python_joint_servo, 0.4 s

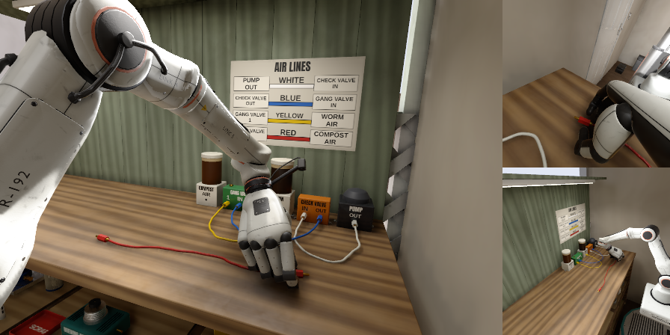R joints 10 26 94 -66 110 136, 517 -238 -2, 8 -35 -93, -97 -24 0, 18, tips 24 39 155, 24 94 157, 9 62 106, -14 57 94, -30 56 84. Torso joints 376. Base. Camera 6 -312 329, 93 32 -19, 34 -94 4
arm.servo_j([0.172, 0.460, 1.633, -1.150, 1.918, 2.373])
arm.gripper.move(0.018)
arm.move_thumb(0.024, 0.039, 0.155)
arm.move_index(0.024, 0.094, 0.157)
arm.move_middle(0.009, 0.062, 0.106)
arm.move_ring(-0.014, 0.057, 0.094)
arm.move_little(-0.030, 0.056, 0.084)
torso.move(0.376)
base.move(0.000, 0.000, 0.000)

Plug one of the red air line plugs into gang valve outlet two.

arm.gripper.move(0.009)
arm.move_thumb(0.024, 0.044, 0.155)
arm.move_index(0.025, 0.086, 0.157)
arm.move_middle(0.009, 0.062, 0.105)
arm.move_little(-0.030, 0.055, 0.084)
